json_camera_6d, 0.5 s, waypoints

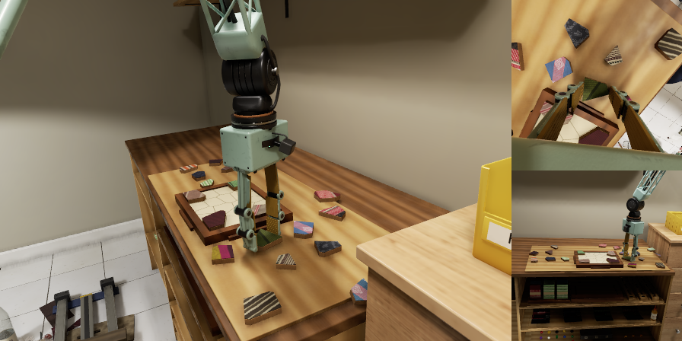R 14 134 781, 7 94 33, -66 29 -69, 66. Base. Camera 1230, -7 -94 -33
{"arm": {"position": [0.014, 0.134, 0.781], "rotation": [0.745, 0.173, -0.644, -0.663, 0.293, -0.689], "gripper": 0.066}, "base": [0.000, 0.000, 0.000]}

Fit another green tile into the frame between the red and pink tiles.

{"arm": {"position": [0.006, 0.095, 0.777], "rotation": [0.919, 0.070, -0.387, -0.387, 0.330, -0.861], "gripper": 0.056}, "base": [0.000, 0.000, 0.000]}
